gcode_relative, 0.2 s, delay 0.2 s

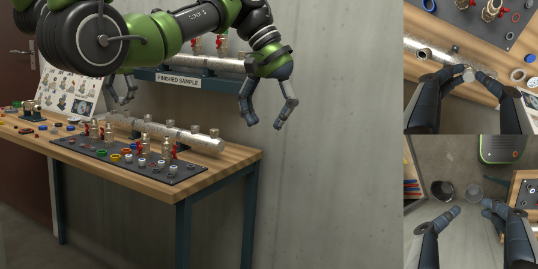R 378 -334 195, 0 0 -100, -8 100 0, 37, tips 0 -28 146, 12 27 147, -12 27 147. L 557 313 124, 0 -1 -100, -33 94 -1, 17, tips 0 16 144, 12 -19 147, -12 -17 146. Base. Camera -298 -688 375, 77 58 -28, 61 -79 3

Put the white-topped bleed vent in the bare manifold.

T1 G91 G1 X0.2 Y0.3 Z0.0
T2 G91 G1 X3.1 Y11.8 Z-0.1 A0.0 B0.0 C0.0 S2.6
